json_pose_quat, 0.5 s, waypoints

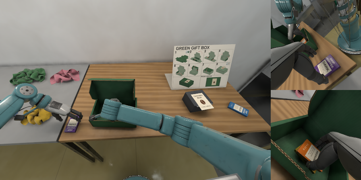R 485 54 821, 0 0 -100, 100 -7 0, 53, tips 15 12 124, 21 80 125, 4 80 126. L 469 293 836, 0 0 -100, 14 99 0, 85, tips 15 3 124, 21 -97 125, 4 -97 126. Base. Head -8 47. Camera 148 -12 1359, 67 -10 -73, -15 -99 0
{"right": {"position": [0.485, 0.054, 0.821], "rotation": [0.000, 0.730, 0.683, 0.001], "gripper": 0.053, "thumb": [0.015, 0.012, 0.124], "index": [0.021, 0.080, 0.125], "middle": [0.004, 0.080, 0.126]}, "left": {"position": [0.469, 0.293, 0.836], "rotation": [0.002, -0.073, -0.997, 0.000], "gripper": 0.085, "thumb": [0.015, 0.003, 0.124], "index": [0.021, -0.097, 0.125], "middle": [0.004, -0.097, 0.126]}, "base": [0.000, 0.000, 0.000], "head": [-0.148, 0.820]}

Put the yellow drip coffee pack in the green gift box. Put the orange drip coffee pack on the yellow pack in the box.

{"right": {"position": [0.485, 0.053, 0.812], "rotation": [0.000, 0.725, 0.689, 0.000], "gripper": 0.039, "thumb": [0.015, 0.023, 0.123], "index": [0.021, 0.073, 0.124], "middle": [0.004, 0.076, 0.124]}, "left": {"position": [0.469, 0.292, 0.836], "rotation": [0.000, -0.069, -0.998, -0.001]}}
